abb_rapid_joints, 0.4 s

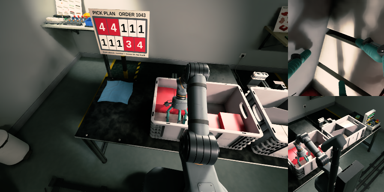R joints -10 8 63 87 -18 70 12, 483 45 74, -50 -1 -87, 41 88 -25, 116. Torso joints 740. Base. Head 10 49. Camera 17 182 871, 65 12 -75, 17 -98 0
MoveAbsJ [-10.4,7.6,63.2,87.3,-18.5,70.1,11.5], vmax, fine, tool0;
g_MoveTo 116.0;
Set_torso [739.7];
Set_base [0.0,0.0,0.0];
Set_head [10.0,48.6];

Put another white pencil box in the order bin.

MoveAbsJ [-9.5,6.3,56.9,86.4,-21.4,79.0,8.8], vmax, fine, tool0;
Set_base [0.0,-0.1,0.0];
